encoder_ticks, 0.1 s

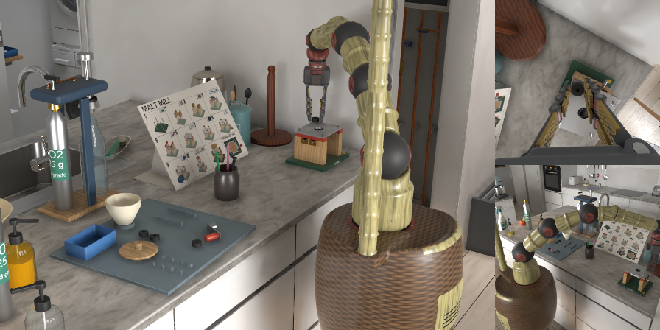R joints 45 47 12 48 0 73 -165, 593 -557 148, 0 0 -100, -86 -50 0, 27. Torso joints 254. Base. Camera -794 1714 990, 56 -75 -36, -80 -60 0
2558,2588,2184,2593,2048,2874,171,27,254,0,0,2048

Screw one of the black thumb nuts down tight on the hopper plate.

2558,2584,2187,2597,2049,2869,172,20,254,0,0,2048
